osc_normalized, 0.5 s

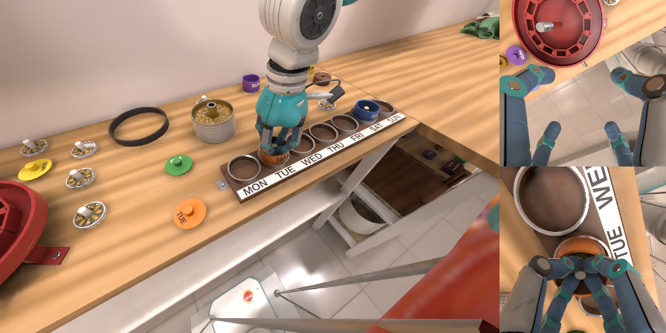R 339 -211 50, -1 0 -100, -38 92 1, 11, tips 0 -13 123, 10 0 123, 0 11 122, -14 0 123. L 314 277 266, 0 -1 -100, 25 -97 0, 76, tips 0 45 123, 45 0 123, 0 -45 123, -45 0 123. Base. Head -30 52. Camera 141 -37 310, 54 -31 -78, -50 -87 0

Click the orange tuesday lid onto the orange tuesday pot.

[-0.006, 0.050, 0.119, 0.001, 0.001, 0.014, 0.50, 0.000, -0.056, -0.001, 0.071, 0.000, 0.003, 0.000, 0.065, 0.004, -0.050, 0.000, 0.004, 0.000, 0.000, 0.000, 0.000, 0.000, 0.000, -0.21, 0.000, 0.000, 0.000, 0.000, 0.000, 0.000, 0.000, 0.000, 0.000, 0.000, 0.000, 0.000, 0.000, 0.000, 0.000, 0.000, 0.000]
